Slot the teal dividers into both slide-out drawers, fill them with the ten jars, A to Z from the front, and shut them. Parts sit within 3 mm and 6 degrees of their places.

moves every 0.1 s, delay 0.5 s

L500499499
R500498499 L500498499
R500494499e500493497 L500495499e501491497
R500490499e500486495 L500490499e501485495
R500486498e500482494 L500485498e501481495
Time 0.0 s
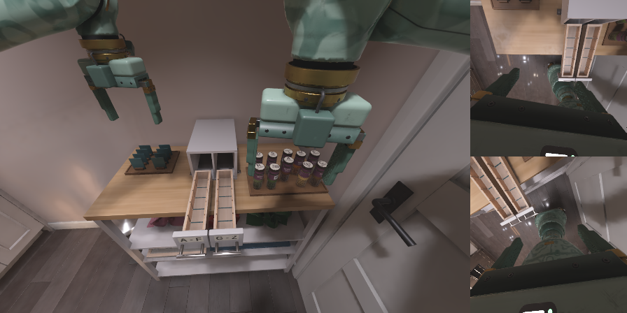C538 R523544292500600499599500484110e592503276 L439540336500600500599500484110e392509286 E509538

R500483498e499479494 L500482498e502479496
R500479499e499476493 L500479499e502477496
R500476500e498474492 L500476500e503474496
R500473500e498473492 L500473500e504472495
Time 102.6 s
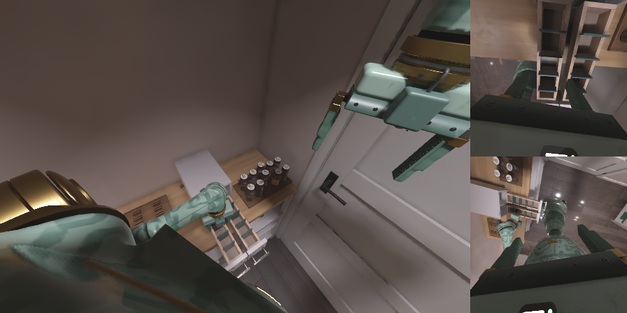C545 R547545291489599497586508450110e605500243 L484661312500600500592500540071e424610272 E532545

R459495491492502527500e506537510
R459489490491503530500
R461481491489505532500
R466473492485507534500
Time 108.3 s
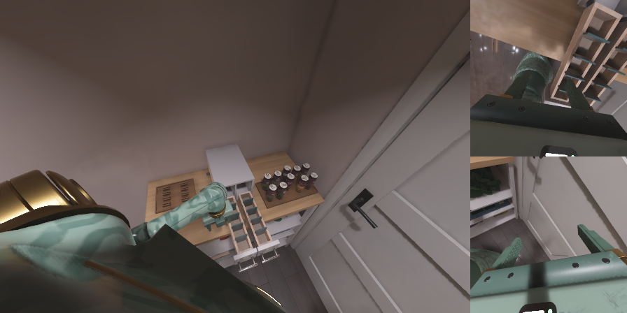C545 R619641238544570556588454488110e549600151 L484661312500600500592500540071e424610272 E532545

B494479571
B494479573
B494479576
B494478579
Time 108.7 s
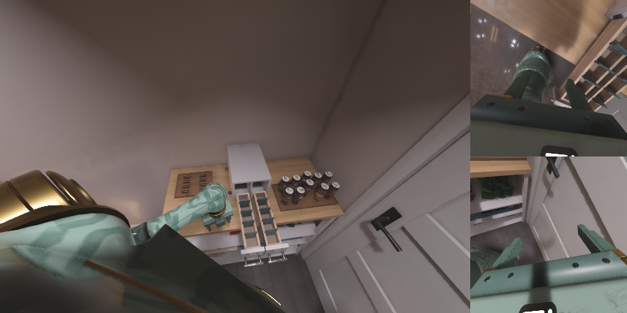C545 R619641238544570556588454488110e547600150 L484661312500600500592500540071e425610275 E532545

B494477580
B494476582
B493476583
B493476584
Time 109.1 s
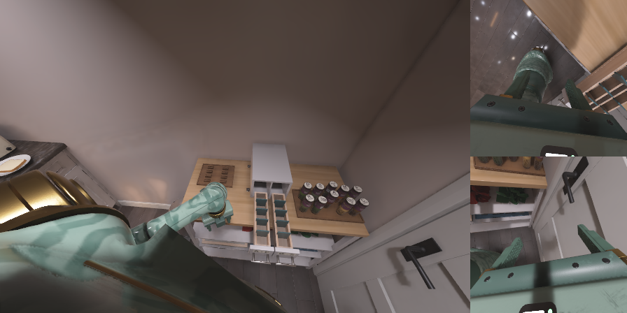C545 R619641238544570556588454488110e546600150 L484661312500600500592500540071e424610275 E532545

B493476585
B493476585
B494476585
B494475585
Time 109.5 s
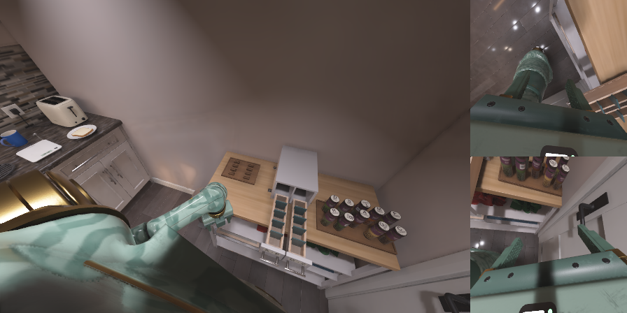C545 R619641238544570556588454488110e549600151 L484661312500600500592500540071e424610272 E532545

B493475585
B493476584
B493476584
B494477583
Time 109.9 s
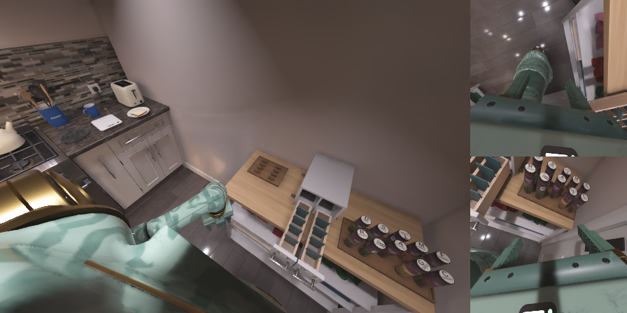C545 R619641238544570556588454488110e550600151 L484661312500600500592500540071e424610272 E532545

B494477582
B494477580
B493477578
B494478577
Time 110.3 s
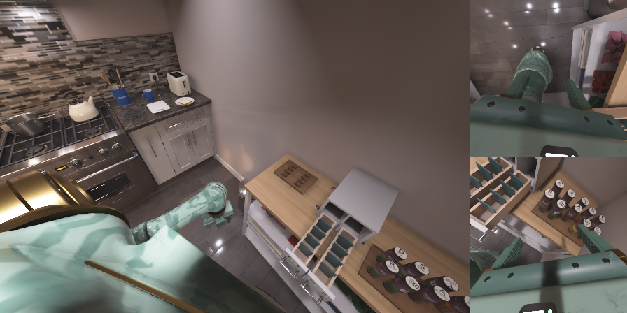C545 R619641238544570556588454488110e549600151 L484661312500600500592500540071e424610272 E532545

B494479574
B494480572
B494480570
B495481567
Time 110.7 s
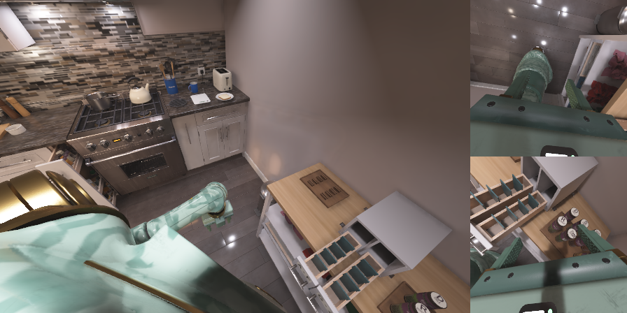C545 R619641238544570556588454488110e549600150 L484661312500600500592500540071e424610272 E532545

B495482563
B495483560
B495484557
B495485554
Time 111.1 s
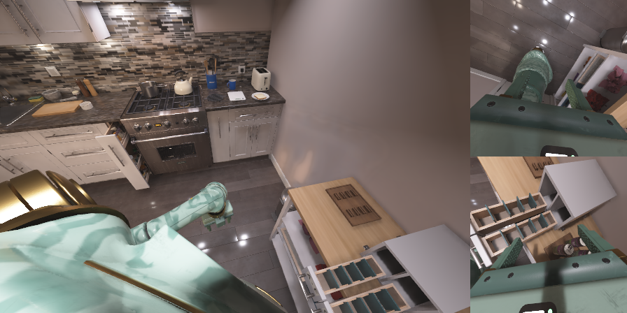C545 R619641238544570556588454488110e547600150 L484661312500600500592500540071e424610275 E532545

B495486550
B496487546
B496488542
B497489538
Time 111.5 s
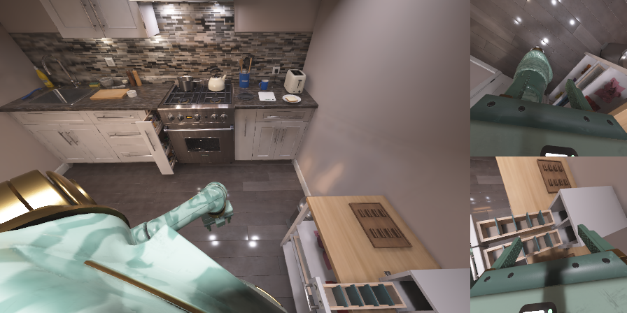C545 R619641238544570556588454488110e547600150 L484661312500600500592500540071e424610274 E532545

B497490533
B497492529
B498493525
B498494520
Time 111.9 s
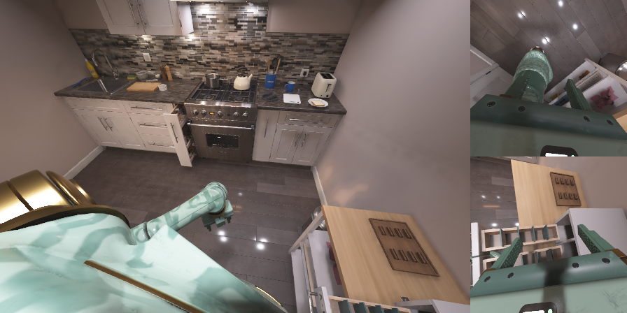C545 R619641238544570556588454488110e549600151 L484661312500600500592500540071e424610272 E532545

B498496515
B499497511
B500498507
hold
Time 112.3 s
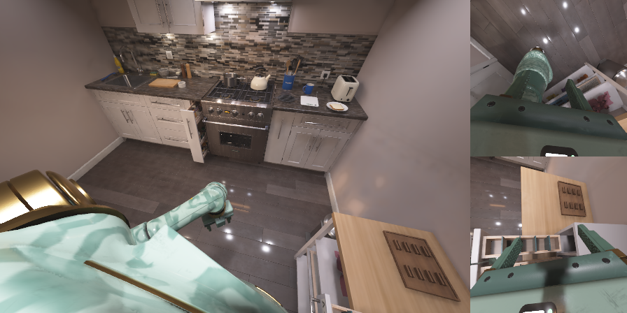C545 R619641238544570556588454488110e549600151 L484661312500600500592500540071e424610272 E532545

hold
hold
hold
E496500
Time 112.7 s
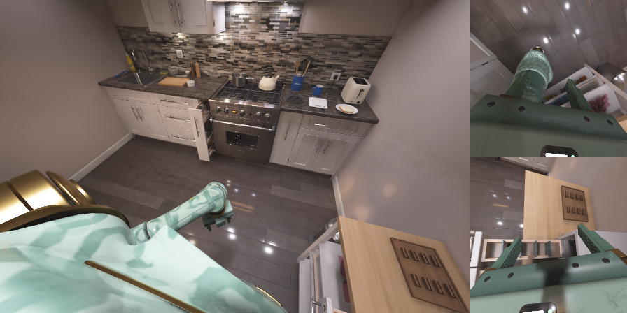C545 R619641238544570556588454488110e549600151 L484661312500600500592500540071e424610272 E532545

E479500
E450500
E417500
E387500
E367500
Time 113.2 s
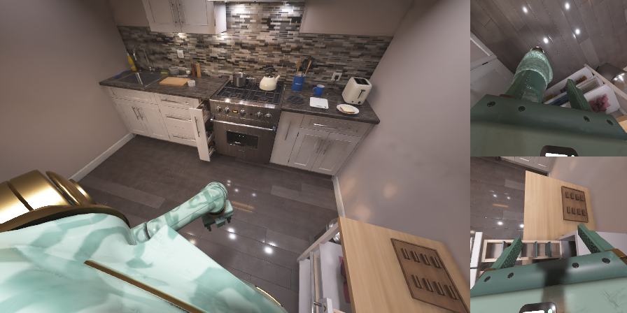C545 R619641238544570556588454488110e550600151 L484661312500600500591500540071e424610272 E531545

E358500
E363500
E380500
E408500
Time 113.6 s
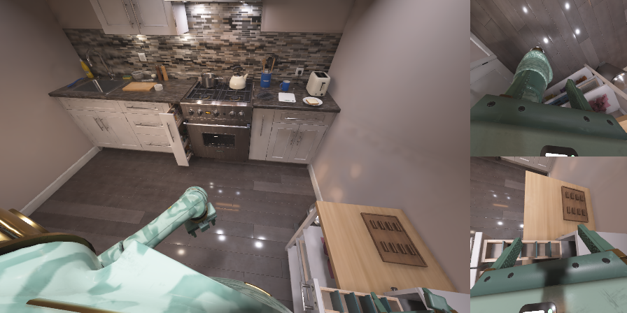C545 R610641273525570567588454515110e570600169 L459661303500600500575500566071e414610246 E514545

E444501
hold
hold
hold
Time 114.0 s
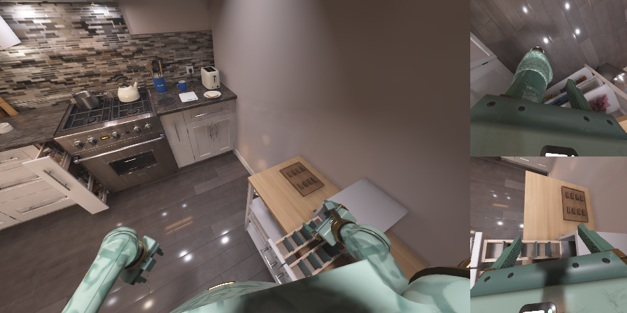C545 R560641330480570568561454565110e591600222 L421661262500600500520500598071e419610189 E477545

hold
hold
hold
hold
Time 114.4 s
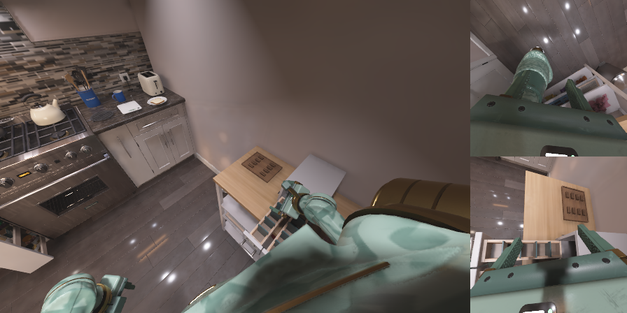C545 R545641337470570565551454573110e591600235 L417661251500600500506500600071e425610178 E469545

R504500501499502500500
R514501502497506501500
R529503504494513502500
R545504504491520503500e494503497
R559504500489526504500e491504496
R569503494487532505500e490504496
R577502484485538507500e489504495
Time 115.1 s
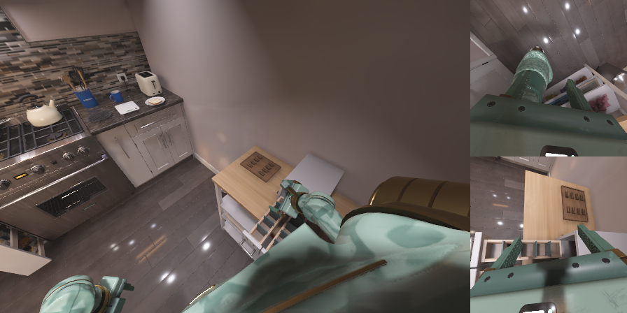C545 R548641337473571565554456571110e591600235 L417661250500600500506500600071e425610178 E469545

R581501473485542508500e488503494
R579499461486544509500e487503493
R573497451487544510500e487504493
R564495444489543510500e487504493
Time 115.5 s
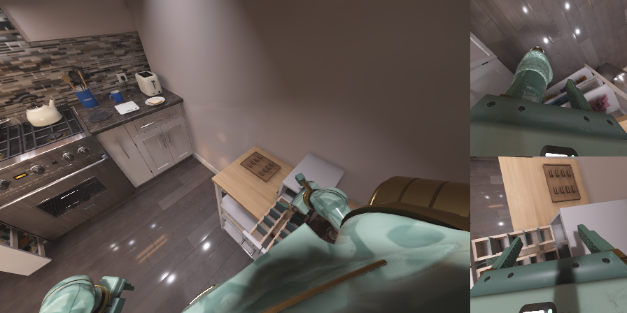C545 R568642338488579560577468556110e588601233 L417661250500600500506500600071e425610178 E469545

R554495440490540509500e488503493
R542494441491536507500e489502494
R532495446492531506500e490501495
R522496455494525505500e492500496
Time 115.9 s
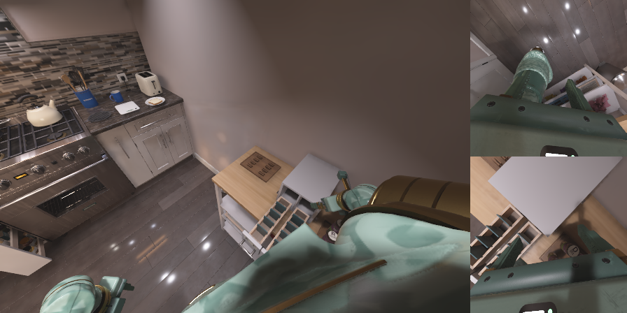C545 R602643325509590542599489503110e583602230 L417661250500600500506500600071e425610178 E469545

R514496467496518503500e494501497
R508498480497511501500e496501498
R503499492e499500499
hold
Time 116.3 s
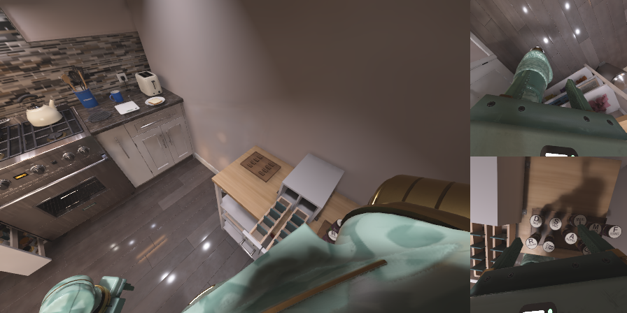C545 R626640297514597521583500445110e578603227 L417661250500600500506500600071e425610178 E469545

R500500500500500500500
hold
R502500499
R514499494
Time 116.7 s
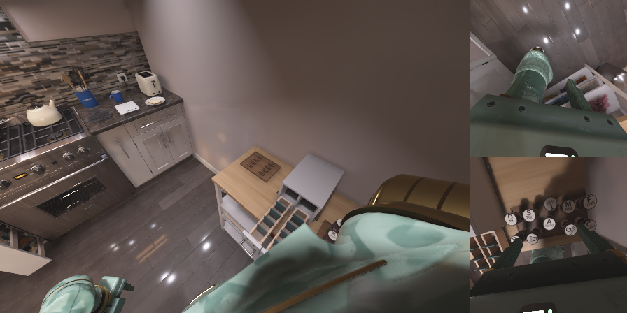C545 R630639287514598514572500430110e576603226 L417661250500600500506500600071e425610178 E469545

R528499489499499501460
R539500484497497503460e528489504
R545502481495495505460e534486508
R545508481493494505481e534486511
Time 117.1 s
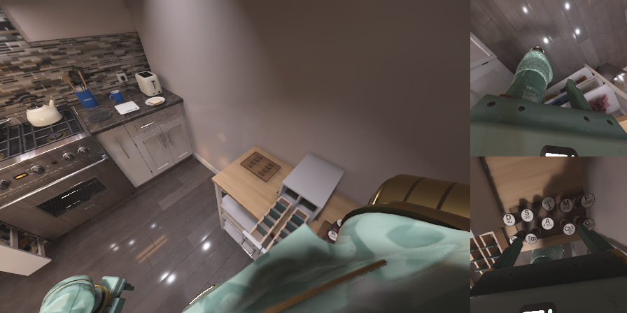C545 R630639287514598514572500430110e576603226 L417661250500600500506500600071e425610178 E469545

R541516482493493505500e531488516
R529529486493494505500
R516540491494495505500
R506536495496496503500
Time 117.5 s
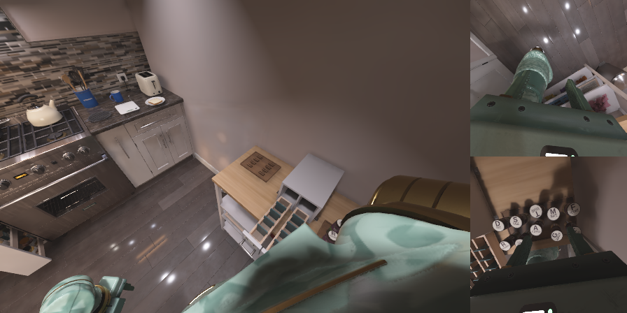C545 R649640280508599509576500435051e588598228 L417661251500600500506500600071e425610178 E469545

R501526498
R500515499
hold
hold
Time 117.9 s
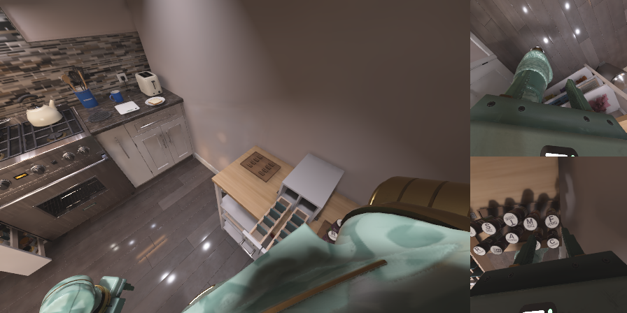C545 R660654275499600501581501441051e598595236 L417661250500600500506500600071e425610178 E469545

hold
R500510501
R501519501
R501522501
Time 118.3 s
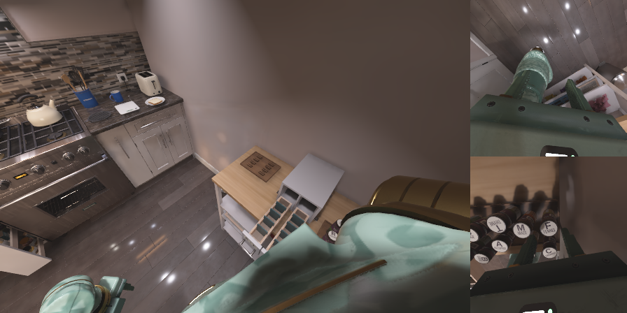C545 R660659274499600500581500442051e598596238 L417661250500600500506500600071e425610178 E469545

R500522500
R500516500
R500509500
R500504500
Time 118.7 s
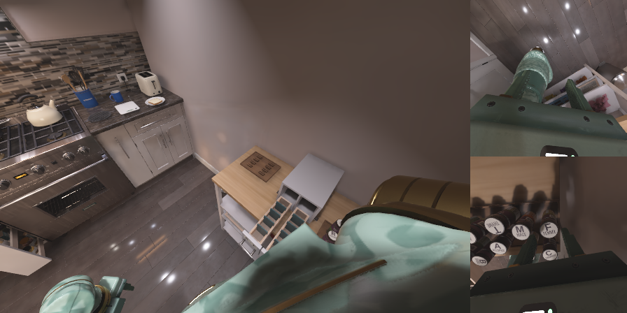C545 R661665275499600500581500442051e598596240 L417661250500600500506500600071e425610178 E469545

hold
hold
R500500500500500500482
hold
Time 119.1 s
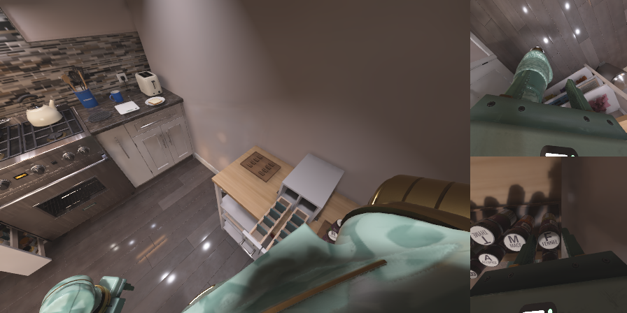C545 R661671275499600500581500442051e599597242 L417661250500600500506500600071e425610178 E469545

hold
hold
hold
hold
R500486500500500499490
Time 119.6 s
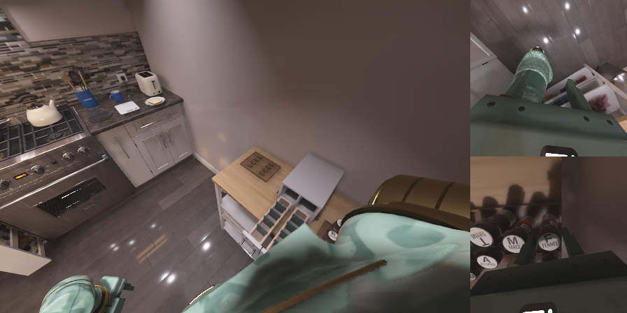C545 R661671275499600500581500442041e599597243 L417661250500600500506500600071e425610178 E469545

R500471500e496499490
R500458499e499496488
R500449500e503493486
R498445501
R493448504
R478465513
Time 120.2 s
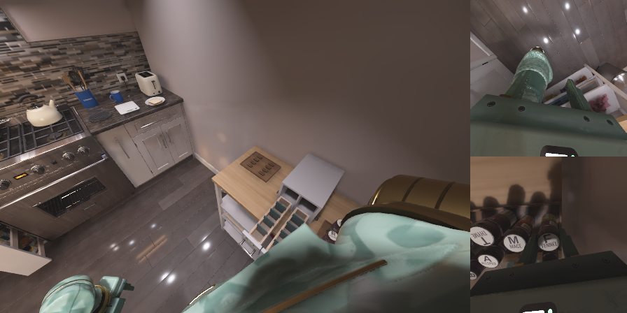C545 R661667275500600500581499442041e598597240 L417661250500600500506500600071e425610178 E469545

R462483522
R453494525e485509494
R451498526e484510497
R451500527501499500500
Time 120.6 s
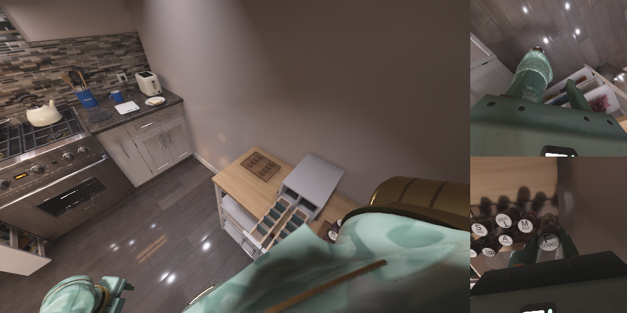C545 R659642275501600500581499442041e599593234 L417661250500600500506500600071e425610178 E469545

R451500527
R451500527500499501500e494506503
R451500527500499501500e495507506
R451500527501499501500e497506508
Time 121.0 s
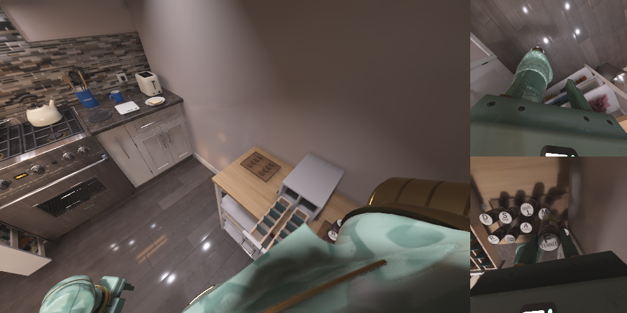C545 R643638284501600499581499442041e594596230 L417661250500600500506500600071e425610178 E469545

R451499527501498501500e499505512
R451499527e501506516
R451499529e510501520
R454501532500499500500e518498526
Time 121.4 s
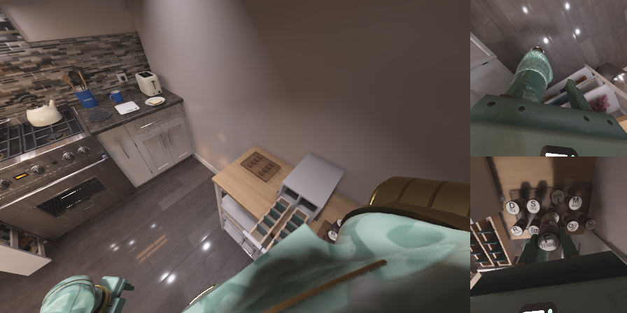C545 R619638297501600500582499443041e590599231 L417661250500600500506500600071e425610178 E469545

R457503535e512502535
R459505537501499501500e502508540
R459506538501499501500e495510543
R460506539e490510545
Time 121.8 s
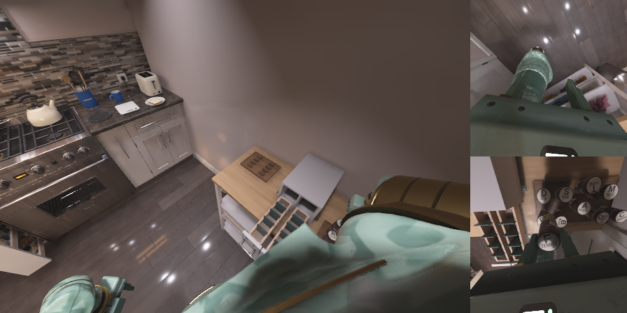C545 R597638308501600500583500444041e592600238 L417661250500600500506500600071e425610178 E469545

R462506540501499500500e485509546
R465505540e481508544
R469504539e479505541
R476502531e482502532
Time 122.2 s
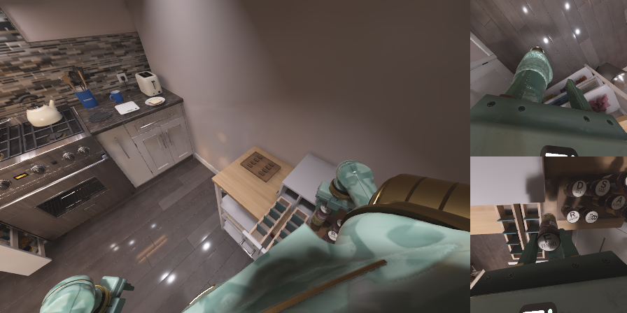C545 R579641324500600500584500446041e594603255 L417661250500600500506500600071e425610178 E469545

R485501521
R493500510500499500500
R498499503
hold
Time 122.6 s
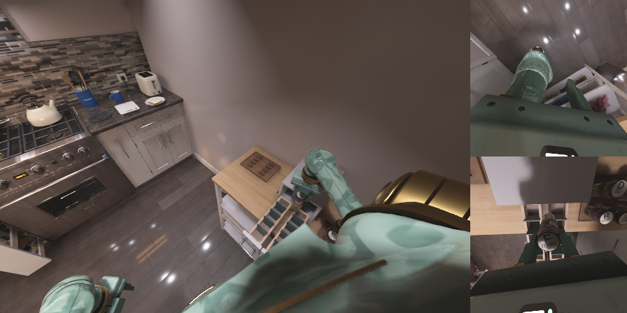C545 R564644340500600500584499446041e586606274 L417661250500600500506500600071e425610178 E469545

R500499500
R501500500
R503507502
R505514504
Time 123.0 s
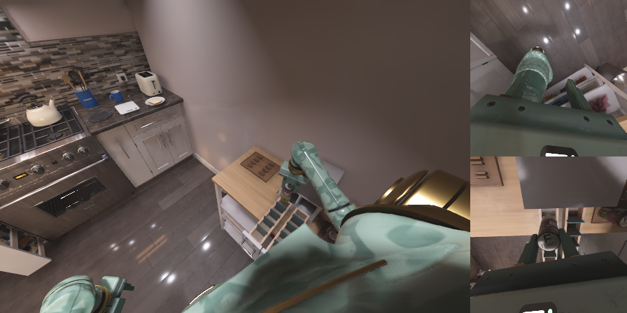C545 R560644346501600500585499447041e583606280 L417661250500600500506500600071e425610178 E469545

R504512503
R502506501
R500506500
R499510499
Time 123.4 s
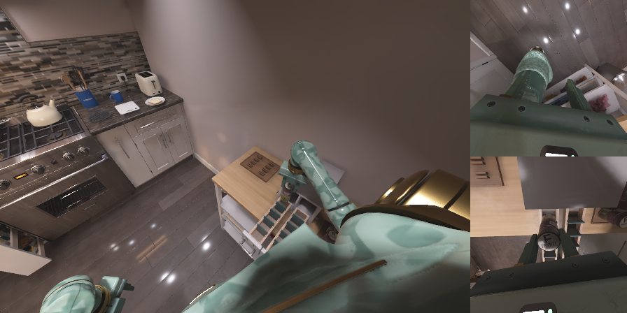C545 R560647347500600500585499447041e582606280 L417661250500600500506500600071e425610178 E469545

R500515499
R500519499
R500522499e495504496
R500523499e494504496
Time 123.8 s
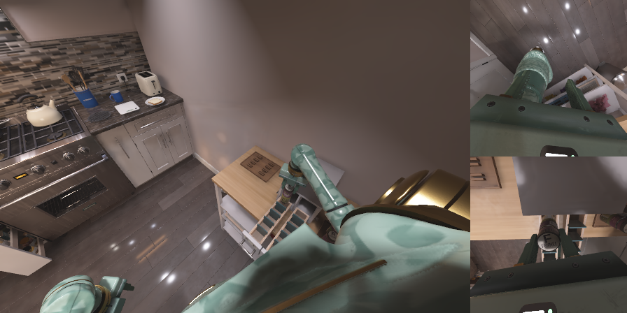C545 R561650348500600500585500447041e582607279 L417661250500600500506500600071e425610178 E469545

R500520500
R499516500
R499510499500500501500
R500506499
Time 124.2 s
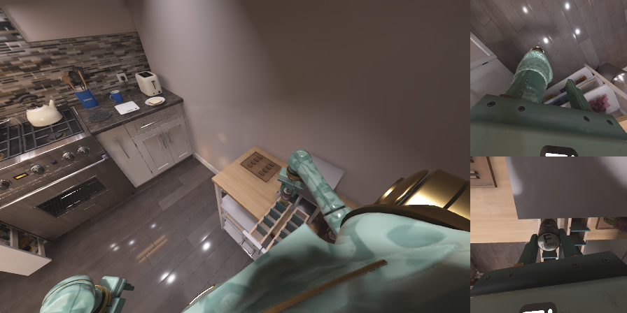C545 R561660347500600500585499447041e580608278 L417661250500600500506500600071e425610178 E469545

hold
R500501500
hold
hold
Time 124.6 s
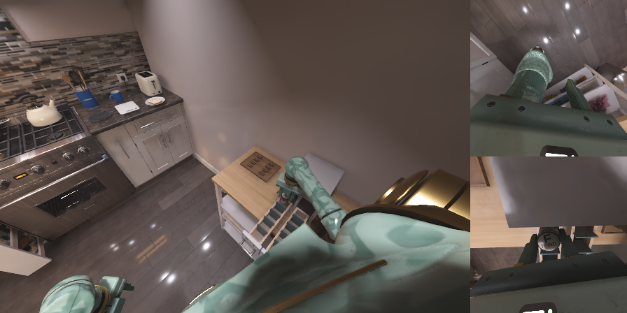C545 R561666347500600500585500447041e579608277 L417661250500600500506500600071e425610178 E469545

R500498500
R501497500
hold
R501499500
R500501500
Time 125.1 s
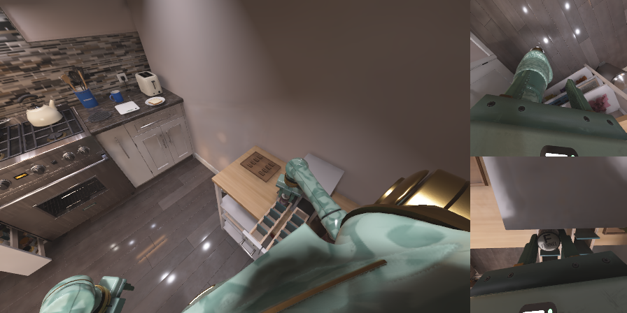C545 R561667348500600500585500447041e579608278 L417661251500600500506500600071e425610178 E469545

R500502500
hold
hold
hold
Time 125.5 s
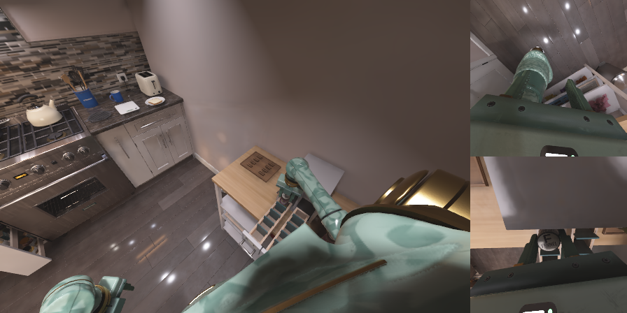C545 R562666348500600500585500447041e579608277 L417661250500600500506500600071e425610178 E469545

hold
R500501500500500500511
hold
hold
hold
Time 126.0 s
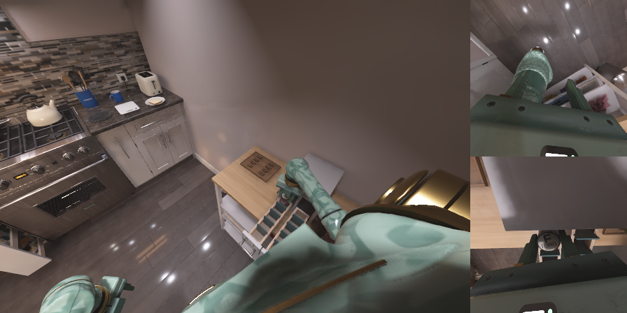C545 R562667348500600500585500447041e579608277 L417661251500600500506500600071e425610178 E469545

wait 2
R500490499
R500474500
R508471492
R521481477500501500500
R531491465500502500500
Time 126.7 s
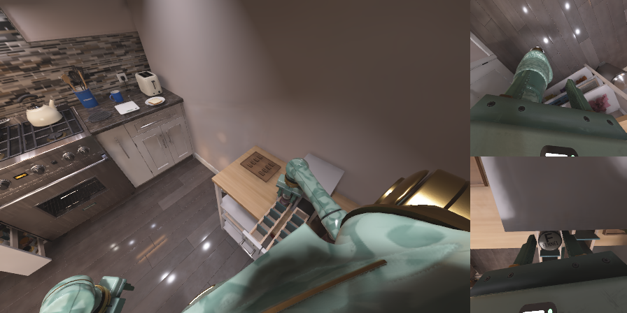C545 R562667348500600500585500447052e579608277 L417661250500600500506500600071e425610178 E469545

R535497461500502500500
R535500460499503500500
R534501460499503500500e513491458
R534500462500503500500e509490458
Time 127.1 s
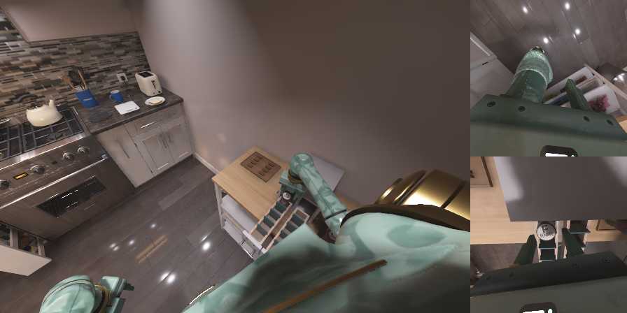C545 R566657343500600500584500446052e584608272 L417661250500600500506500600071e426610178 E469545

R535500462500503499500e509487460
R539500466499503499500e509486467
R544500476499503500500e510487478
R547501492e512489494
